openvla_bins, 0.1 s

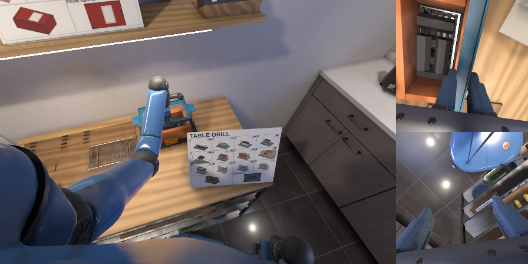R 242 429 616, 0 59 81, -97 -19 14, 94. L -157 -50 881, 0 60 80, 30 76 -58, 21. Base. Camera 1738, 0 -59 -81

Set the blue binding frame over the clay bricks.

128 128 128 128 128 128 255 129 130 132 128 128 128 31 128 128 128
